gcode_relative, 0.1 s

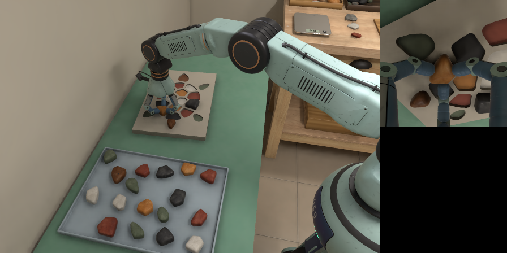R 580 -373 23, 0 -1 -100, -82 -58 0, 28, tips 0 -23 133, 19 11 132, -18 10 132. Base. Camera 382 474 765, 9 -72 -69, -99 -11 -1

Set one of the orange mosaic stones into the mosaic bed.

G91 G1 X0.1 Y-0.1 Z-0.5 A0.0 B0.0 C0.0 S27.1
M100 (thumb) 0.0 -5.7 2.7
M100 (index) 8.1 4.3 4.2
M100 (middle) -7.7 3.2 3.8
